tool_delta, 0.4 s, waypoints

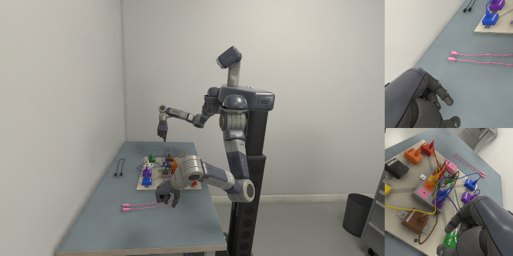R -183 524 1497, 1 100 -1, 12 -1 -99, 10, tips 15 29 124, 15 65 125, 6 43 74, -10 40 66, -21 39 59. L -62 520 716, 7 99 11, 88 -1 -48, 9, tips 14 -30 124, 15 -64 125, 6 -44 74, -10 -40 66, -21 -39 60. Base. Camera 1485, 1 27 96, 100 -5 0

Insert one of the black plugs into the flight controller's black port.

R503505496501499500501t500500500i500500500m500500500r500500500l500500500 L498506500501500500499t500499500i499500500m500500500r500500500l500500500 B497502500
